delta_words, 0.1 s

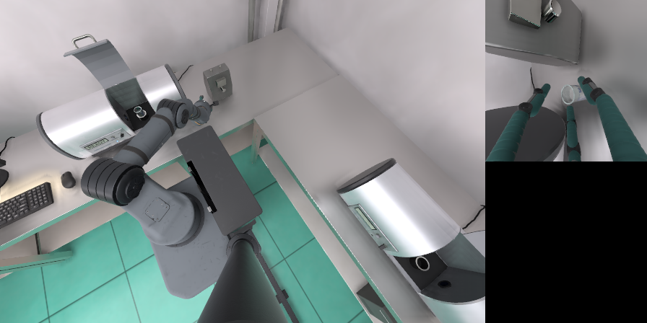R -245 891 736, -12 63 77, 90 39 -17, 68. Base. Head -120 69. Camera 966, 0 93 36, 100 0 0

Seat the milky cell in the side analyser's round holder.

R left 2 down 8 away 9 close 28 B500500500 E500500
